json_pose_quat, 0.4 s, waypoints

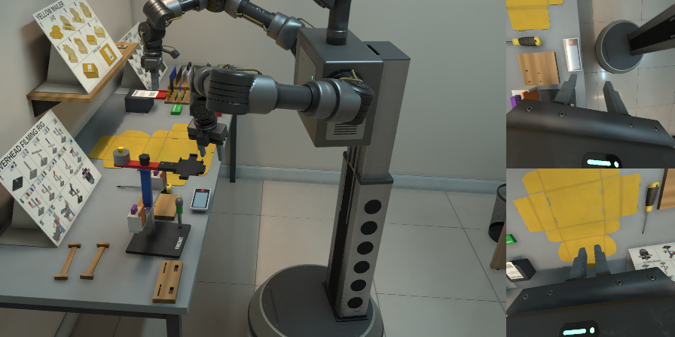R 619 -340 298, 0 0 -100, 13 99 0, 15. L 436 95 239, -14 -27 -95, -88 47 0, 50. Base. Camera 519 1489 1002, -13 -85 -50, -99 13 4
{"right": {"position": [0.619, -0.340, 0.298], "rotation": [0.000, -0.065, -0.998, -0.002], "gripper": 0.015}, "left": {"position": [0.436, 0.095, 0.239], "rotation": [0.133, 0.510, -0.846, 0.080], "gripper": 0.050}, "base": [0.000, 0.000, 0.000]}

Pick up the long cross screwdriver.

{"left": {"position": [0.486, 0.028, 0.196], "rotation": [0.125, 0.747, -0.636, 0.149]}}
